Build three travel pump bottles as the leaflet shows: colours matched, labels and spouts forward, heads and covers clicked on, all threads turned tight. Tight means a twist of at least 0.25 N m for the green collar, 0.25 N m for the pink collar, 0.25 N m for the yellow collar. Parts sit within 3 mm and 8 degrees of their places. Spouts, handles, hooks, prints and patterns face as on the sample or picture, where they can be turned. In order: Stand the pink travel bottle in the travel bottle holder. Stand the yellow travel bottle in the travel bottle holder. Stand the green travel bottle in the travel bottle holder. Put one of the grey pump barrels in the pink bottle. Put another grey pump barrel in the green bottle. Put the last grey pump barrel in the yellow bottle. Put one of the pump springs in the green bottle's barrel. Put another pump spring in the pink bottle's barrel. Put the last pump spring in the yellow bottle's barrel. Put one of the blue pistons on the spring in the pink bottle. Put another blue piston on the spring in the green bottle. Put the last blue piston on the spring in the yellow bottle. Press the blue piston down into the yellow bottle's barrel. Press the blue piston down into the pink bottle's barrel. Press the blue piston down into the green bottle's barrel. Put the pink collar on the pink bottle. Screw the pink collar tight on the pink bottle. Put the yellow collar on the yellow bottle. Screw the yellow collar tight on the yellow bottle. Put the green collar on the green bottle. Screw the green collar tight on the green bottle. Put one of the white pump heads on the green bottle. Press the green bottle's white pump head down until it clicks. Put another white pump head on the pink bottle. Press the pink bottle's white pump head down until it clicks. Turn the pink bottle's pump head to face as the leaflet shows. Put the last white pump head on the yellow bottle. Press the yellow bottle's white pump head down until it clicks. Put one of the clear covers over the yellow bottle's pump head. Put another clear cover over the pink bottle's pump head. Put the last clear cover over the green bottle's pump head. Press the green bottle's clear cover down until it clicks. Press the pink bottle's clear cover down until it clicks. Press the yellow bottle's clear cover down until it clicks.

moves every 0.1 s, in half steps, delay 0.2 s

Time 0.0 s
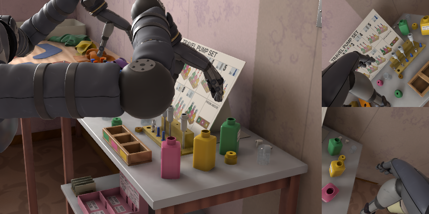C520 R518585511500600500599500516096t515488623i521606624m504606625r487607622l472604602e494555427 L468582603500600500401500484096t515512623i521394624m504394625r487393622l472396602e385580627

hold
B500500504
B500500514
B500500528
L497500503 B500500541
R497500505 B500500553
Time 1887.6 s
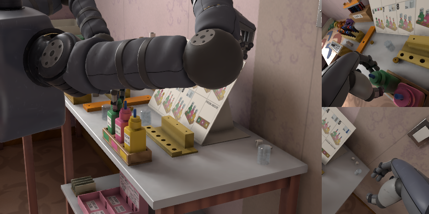C520 R540566523500600500578500562037t515521625i524573625m506573625r490540566l479539560e520543430 L467616584499600500489500401038t515480625i524427625m506427625r490460566l478461560e428538622

hold
hold
L500500500500500498500
L500500502
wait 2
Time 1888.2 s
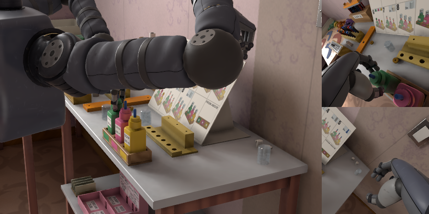C520 R540566523500600500578500562037t515521625i524573625m506573625r490540566l479539560e520543430 L467616584500600500489500401038t515480625i524427625m506427625r490460566l478461560e428537622

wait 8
L500500498502502500500
hold
hold
hold
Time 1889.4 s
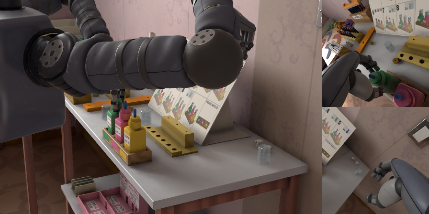C520 R540566523500600500578500562037t515521625i524573625m506573625r490540566l479539560e520543430 L467616584500600500488501401038t515480625i524427625m506427625r490460566l478461560e428538622

hold
hold
L498500500498498500500
hold
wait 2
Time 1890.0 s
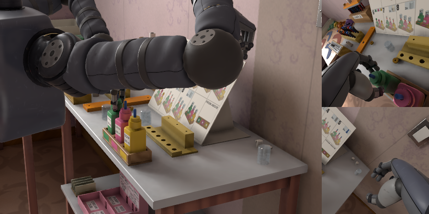C520 R540566523500600500578500562037t515521625i524573625m506573625r490540566l479539560e520543430 L467616584500600500489500401038t515480625i524427625m506427625r490460566l478461560e428538622

hold
hold
L500500502
L500500502500500502500
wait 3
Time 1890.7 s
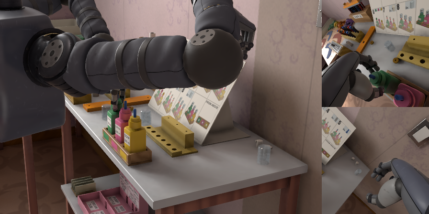C520 R540566523500600500578500562037t515521625i524573625m506573625r490540566l479539560e520543430 L467616584499600500489500401038t515480625i524427625m506427625r490460566l478461560e427538622

hold
hold
L500500498501500498500
hold
L500500500500500500500
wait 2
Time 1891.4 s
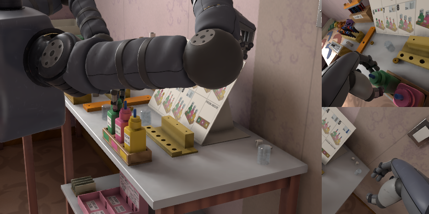C520 R540566523500600500578500562037t515521625i524573625m506573625r490540566l479539560e520543430 L467616584500600501489501401038t515480625i524427625m506427625r490460566l478461560e428538622

hold
hold
hold
L500498500
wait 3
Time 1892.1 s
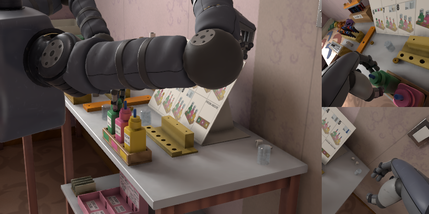C520 R540566523500600500578500562037t515521625i524573625m506573625r490540566l479539560e520543430 L467616584500600500489500401038t515480625i524427625m506427625r490460566l478461560e428538622

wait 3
L500502500498500499500
hold
L498500500500500500500
hold
hold
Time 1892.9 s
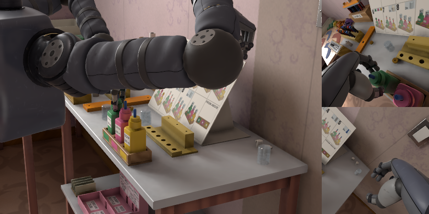C520 R540566523500600500578500562037t515521625i524573625m506573625r490540566l479539560e520543430 L467616584500600499489499401038t515480625i524427625m506427625r490460566l478461560e427538622

hold
hold
L500500500
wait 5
L500500500502500501500
hold
L500498498500500500500
hold
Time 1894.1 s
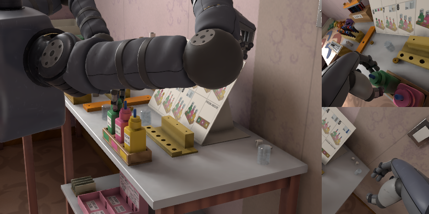C520 R540566523500600500578500562037t515521625i524573625m506573625r490540566l479539560e520543430 L467616584500600500489500401038t515480625i524427625m506427625r490460566l478461560e428538622

L500500500
hold
hold
hold
L499500502
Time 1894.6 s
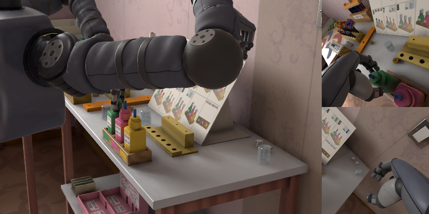C520 R540566523500600500578500562037t515521625i524573625m506573625r490540566l479539560e520543430 L467616584500600500489500401038t515480625i524427625m506427625r490460566l478461560e428538622

hold
hold
hold
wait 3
L500500498500502498500
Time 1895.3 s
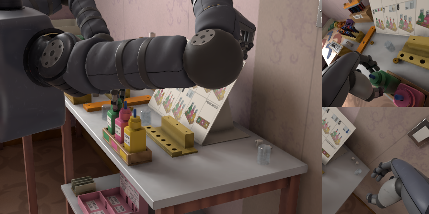C520 R540566523500600500578500562037t515521625i524573625m506573625r490540566l479539560e520543430 L467616584500600500489500401038t515480625i524427625m506427625r490460566l478461560e428538622

hold
hold
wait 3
L500500502500498502500
hold
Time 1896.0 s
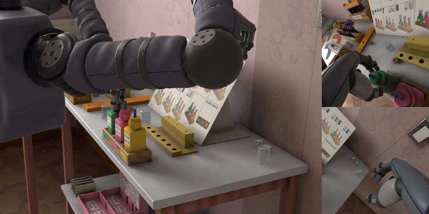C520 R540566523500600500578500562037t515521625i524573625m506573625r490540566l479539560e520543430 L467616584501600500488500401038t515480625i524427625m506427625r490460566l478461560e428538622

hold
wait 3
L498498499498500500500
hold
hold
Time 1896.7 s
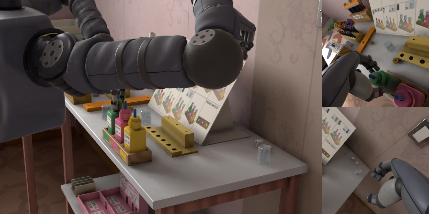C520 R540566523500600500578500562037t515521625i524573625m506573625r490540566l479539560e520543430 L467616584500600500489500401038t515480625i524427625m506427625r490460566l478461560e428538622

hold
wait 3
L500502502502500500500
hold
hold
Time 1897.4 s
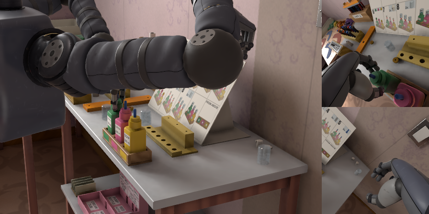C520 R540566523500600500578500562037t515521625i524573625m506573625r490540566l479539560e520543430 L467616584500600500489500401038t515480625i524427625m506427625r490460566l478461560e427538622

hold
hold
hold
L500498498500500498500
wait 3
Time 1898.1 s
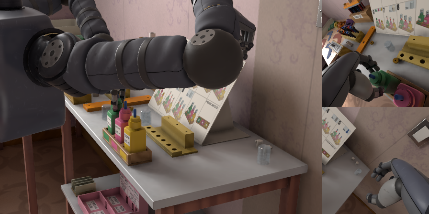C520 R540566523500600500578500562037t515521625i524573625m506573625r490540566l479539560e520543430 L467616584500600500489500401038t515480625i524427625m506427625r490460566l478461560e428538622

hold
hold
hold
L500500502500500502500
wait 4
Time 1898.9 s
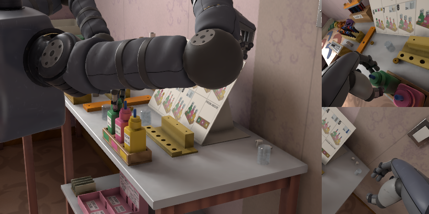C520 R540566523500600500578500562037t515521625i524573625m506573625r490540566l479539560e520543430 L467616584500600500489500401038t515480625i524427625m506427625r490460566l478461560e428538622

hold
L498500499
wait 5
L500502500498500499500
hold
L500500500
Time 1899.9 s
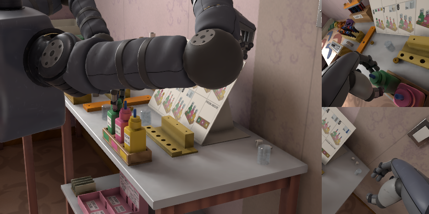C520 R540566523500600500578500562037t515521625i524573625m506573625r490540566l479539560e520543430 L467616584500600500489500401038t515480625i524427625m506427625r490460566l478461560e428538622

hold
hold
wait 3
L502498500502500501500
hold
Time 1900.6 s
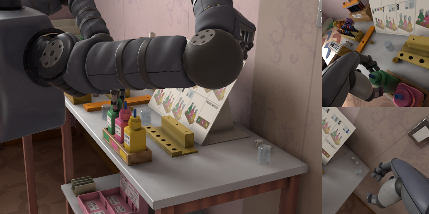C520 R540566523500600500578500562037t515521625i524573625m506573625r490540566l479539560e520543430 L467616584500600499489499401038t515480625i524427625m506427625r490460566l478461560e427538623

hold
hold
hold
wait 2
L499500502
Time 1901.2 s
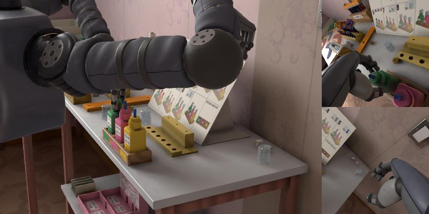C520 R540566523500600500578500562037t515521625i524573625m506573625r490540566l479539560e520543430 L467616584500600500489500401038t515480625i524427625m506427625r490460566l478461560e428538622

L497500503500502498500
hold
hold
hold
hold
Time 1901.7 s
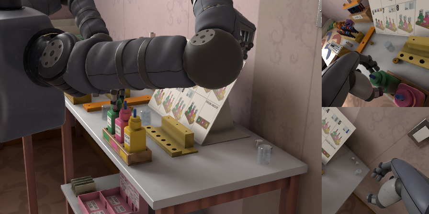C520 R540566523500600500578500562037t515521625i524573625m506573625r490540566l479539560e520543430 L467616584501600500488500401038t515480625i524427625m506427625r490460566l478461560e427538622

hold
hold
L500500500499498502500
L501500498
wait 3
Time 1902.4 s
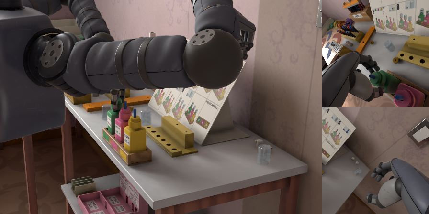C520 R540566523500600500578500562037t515521625i524573625m506573625r490540566l479539560e520543430 L467616584500600499489499401038t515480625i524427625m506427625r490460566l478461560e427538622

hold
hold
L498500500502500500500
hold
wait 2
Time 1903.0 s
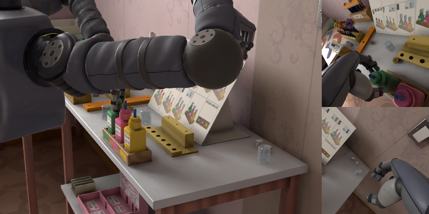C520 R540566523500600500578500562037t515521625i524573625m506573625r490540566l479539560e520543430 L467616584500600500489500401038t515480625i524427625m506427625r490460566l478461560e428538622

hold
hold
L500500502500500498500
hold
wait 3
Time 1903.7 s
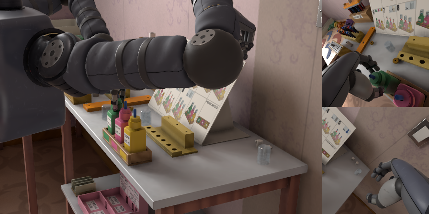C520 R540566523500600500578500562037t515521625i524573625m506573625r490540566l479539560e520543430 L467616584501600500489500401038t515480625i524427625m506427625r490460566l478461560e427538622

hold
hold
L500500498
hold
L500500500500500502500
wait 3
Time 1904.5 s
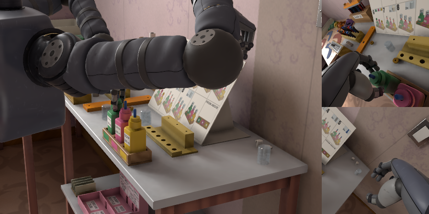C520 R540566523500600500578500562037t515521625i524573625m506573625r490540566l479539560e520543430 L467616584500600500489500401038t515480625i524427625m506427625r490460566l478461560e428538622

hold
hold
L500500498500500498500
hold
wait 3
